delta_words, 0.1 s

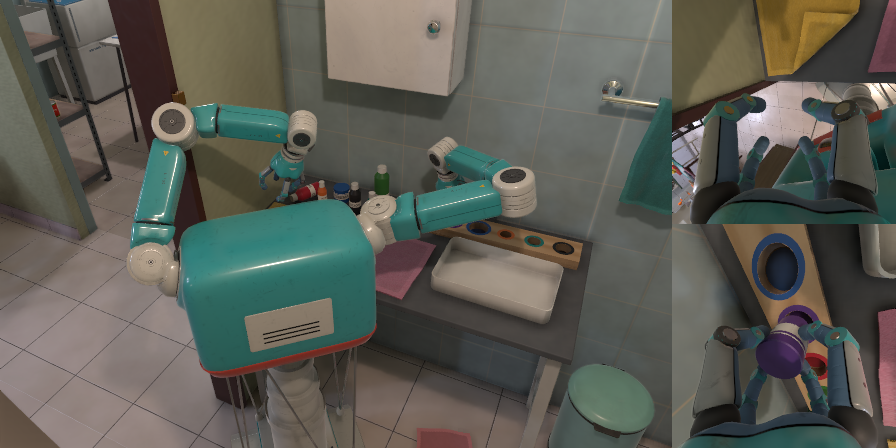R 332 922 1347, 26 94 20, -96 24 12, 42, tips 0 -29 122, 29 0 123, 0 27 122, -27 0 122. L -178 745 1190, -38 89 25, 91 31 26, 56, tips 0 34 123, 35 0 123, 0 -35 123, -35 0 123. Base. Camera 1020, -2 59 81, 100 3 0

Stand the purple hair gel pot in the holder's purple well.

R left 1 up 1 tipaway 0 close 15t500518492i474503488m499476489r523504490 L right 0 open 1t500500500i500500500m500500500r500500500 B500500500
